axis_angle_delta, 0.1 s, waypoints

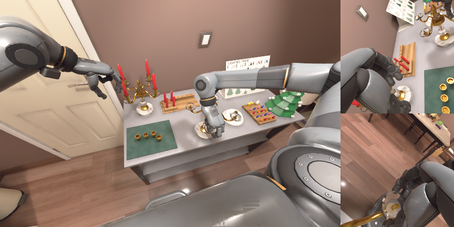R 353 -291 223, 2 -3 -100, -99 -13 -2, 50, tips 16 10 124, 26 76 124, 6 77 124, -13 42 57. L 508 102 410, 2 -1 -100, -48 88 -2, 39, tips 17 -19 124, 26 -75 125, 6 -75 125, -13 -40 67. Base. Head -16 50. Camera 124 -21 684, 62 -18 -77, -27 -96 0

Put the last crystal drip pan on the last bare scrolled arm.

right position: 0.0 0.0 -0.5; rotation: 0.36 -0.93 0.12 0.6; gripper: 3.5; thumb: 0.1 1.8 -0.2; index: -0.1 -0.8 -0.1; middle: 0.0 -0.9 -0.2; ring: 0.0 0.0 0.0
left position: 0.1 -0.1 0.0; rotation: -0.91 0.41 0.08 0.4; gripper: 3.9; thumb: 0.0 0.0 0.0; index: 0.0 0.0 0.0; middle: 0.0 0.0 0.0; ring: 0.0 0.0 0.0
base: 0.0 0.0 0.0
head: -0.8 0.0
